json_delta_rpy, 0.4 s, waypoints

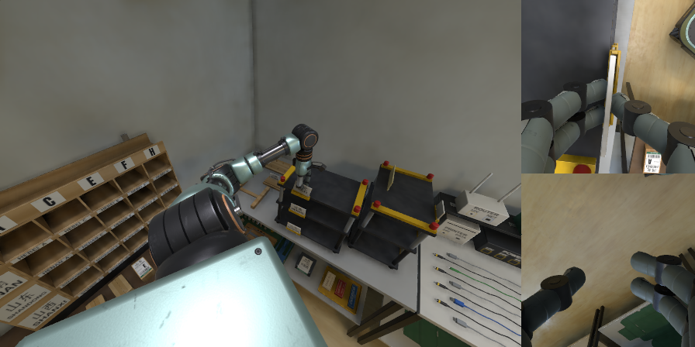R 227 -301 950, 9 -15 -98, 21 97 -13, 36, tips 0 -27 145, 12 26 147, -12 26 147. L 481 502 1161, 11 -6 -99, -82 -56 -6, 0, tips 0 9 145, 12 -7 147, -12 -7 146. Base. Head 65 40. Camera 87 79 1694, 32 69 -64, 91 -42 0

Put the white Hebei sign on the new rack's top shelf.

{"right": {"position": {"x": 0.2, "y": 0.0, "z": -0.1}, "rotation": {"roll": 0.1, "pitch": 0.1, "yaw": 0.0}, "grip": 0.29, "thumb": {"thumb_x": 0.0, "thumb_y": -0.3, "thumb_z": 0.5}, "index": {"index_x": 0.0, "index_y": 0.4, "index_z": 0.4}, "middle": {"middle_x": 0.0, "middle_y": 0.4, "middle_z": 0.4}}, "left": {"position": {"x": 0.5, "y": -1.3, "z": -8.5}, "rotation": {"roll": -1.5, "pitch": -0.8, "yaw": 0.0}, "thumb": {"thumb_x": 0.0, "thumb_y": -15.7, "thumb_z": -7.9}, "index": {"index_x": 0.0, "index_y": 13.1, "index_z": -6.3}, "middle": {"middle_x": 0.0, "middle_y": 11.2, "middle_z": -5.0}}, "base": {"forward": -0.3, "left": -0.5, "turn_left": 0.0}, "head": {"pan": -0.4, "tilt": 0.1}}
